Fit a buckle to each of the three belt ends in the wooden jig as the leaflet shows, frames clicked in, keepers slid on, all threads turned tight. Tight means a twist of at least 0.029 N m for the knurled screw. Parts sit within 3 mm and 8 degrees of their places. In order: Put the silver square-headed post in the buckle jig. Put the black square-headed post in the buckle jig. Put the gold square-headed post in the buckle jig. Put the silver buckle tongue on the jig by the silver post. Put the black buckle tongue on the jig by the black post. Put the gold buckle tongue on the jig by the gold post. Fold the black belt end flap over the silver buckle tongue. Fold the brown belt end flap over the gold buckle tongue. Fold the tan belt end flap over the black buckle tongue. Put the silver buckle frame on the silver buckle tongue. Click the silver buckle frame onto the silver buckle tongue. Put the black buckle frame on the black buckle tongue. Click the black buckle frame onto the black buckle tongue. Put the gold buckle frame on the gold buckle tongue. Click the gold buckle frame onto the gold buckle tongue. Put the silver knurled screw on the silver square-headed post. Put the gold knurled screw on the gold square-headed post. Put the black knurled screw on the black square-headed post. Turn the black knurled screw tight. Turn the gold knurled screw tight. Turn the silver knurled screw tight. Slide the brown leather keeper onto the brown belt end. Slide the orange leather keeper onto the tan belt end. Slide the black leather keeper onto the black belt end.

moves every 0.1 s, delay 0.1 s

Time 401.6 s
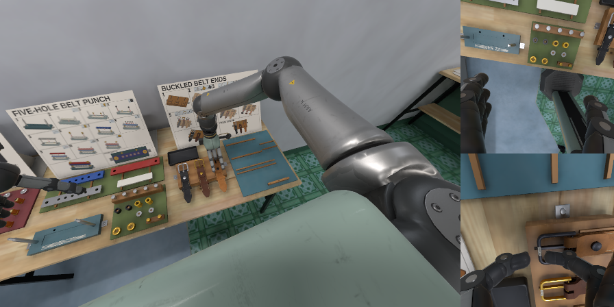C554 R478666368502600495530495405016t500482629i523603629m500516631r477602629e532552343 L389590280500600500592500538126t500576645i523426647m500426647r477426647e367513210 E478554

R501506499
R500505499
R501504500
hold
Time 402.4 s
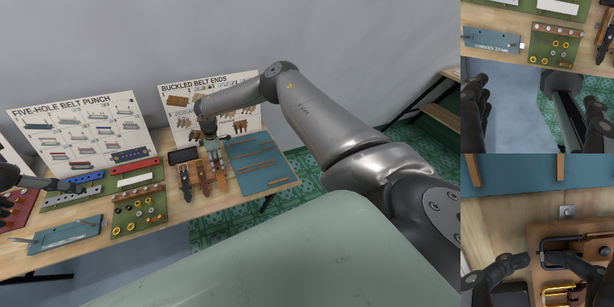C554 R477669368502600495531495405016t500482629i523603629m500516631r477602629e532555343 L389590280500600500592500538126t500576645i523426647m500426647r477426647e367513210 E478554

R501499502
R501499502
hold
hold
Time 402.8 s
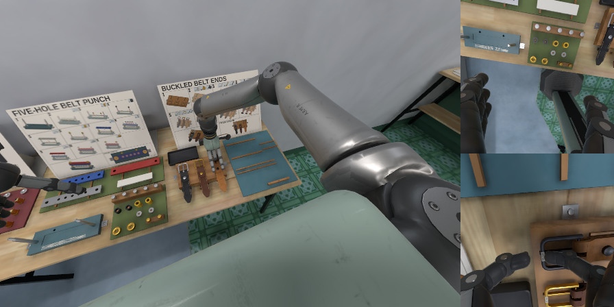C554 R477669369501600495531495405017t500482629i523603629m500517631r477602629e531555343 L389590280500600500592500538126t500576645i523426647m500426647r477426647e367513210 E478554

hold
R501498498
R502497498
R502492498
R502486499
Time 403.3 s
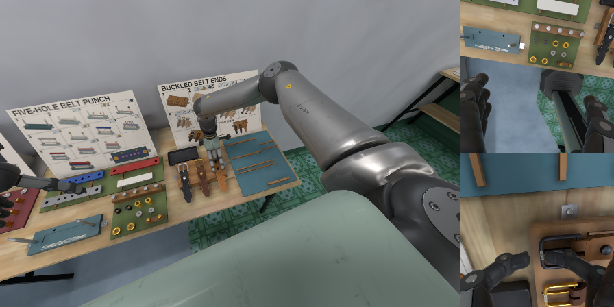C554 R477669369502600495531495405017t500482629i523603629m500517631r477602629e531555343 L389591280500600500592500538126t500576645i523426647m500426647r477426647e367513210 E478554

R502477498
R502470496
R503465489
R504462481
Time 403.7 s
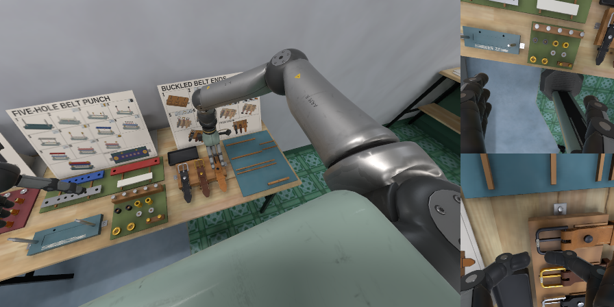C554 R477658368501600495531495405017t500482629i523603629m500517631r477602629e534549343 L389591280500600500592500538126t500576645i523426647m500426647r477426647e367513210 E478554

R505464475
R506467473
R506473476e509480498
R505477479e507483498
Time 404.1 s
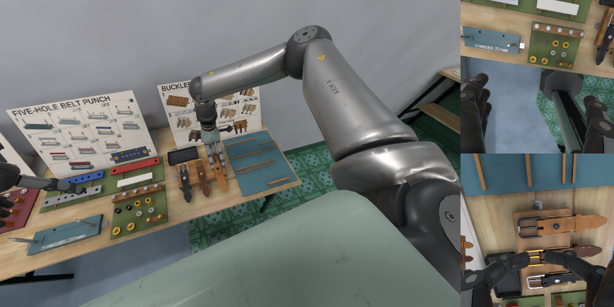C554 R479643357501600496531496405017t500482629i523603629m500517631r477602629e542539344 L389590280500600500592500538126t500576645i523426647m500426647r477426647e367513210 E478554

R503481483
R503486487
R503492493
hold
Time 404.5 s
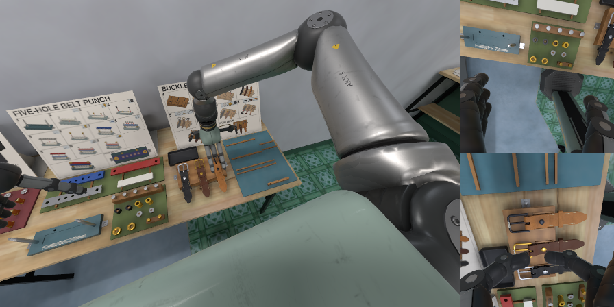C554 R480636351501600495531495405017t500482629i523603629m500517631r477602629e545533343 L389591280500600500592500538126t500576645i523426647m500426647r477426647e367513211 E478554

R501500499
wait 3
Rt500497500m500503500
Rt500493500m500507500
Rt500490500m500510500
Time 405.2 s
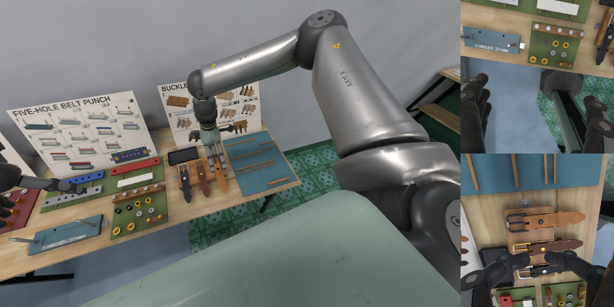C554 R480636351501600495531495405017t500482629i523603629m500517631r477602629e545533343 L389591280500600500592500538126t500576645i523426647m500426647r477426647e367513210 E478554

Rt500488500m500511500
Rt500487502m500512502
Rt500487506m500512506
Rt500487511m500512511
